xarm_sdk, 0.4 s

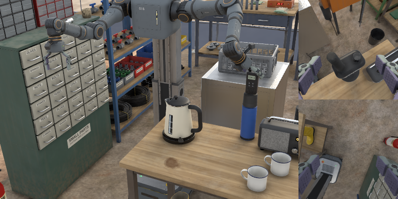R 705 -223 1273, 18 10 -98, 27 -96 -5, 106. L 286 670 1228, -61 35 -71, 50 87 0, 102. Camera 2048 1053 1941, -79 -44 -43, -47 88 -4
right.set_servo_cartesian([705.2, -222.9, 1273.3, -176.9, -11.6, 14.9])
right.set_gripper_position(850)
left.set_servo_cartesian([285.7, 670.5, 1227.7, 179.9, -44.7, 150.0])
left.set_gripper_position(821)

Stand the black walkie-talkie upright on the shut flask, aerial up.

right.set_servo_cartesian([705.4, -222.9, 1273.0, -176.8, -11.6, 14.9])
left.set_servo_cartesian([302.0, 661.7, 1243.5, 180.0, -44.9, 149.9])
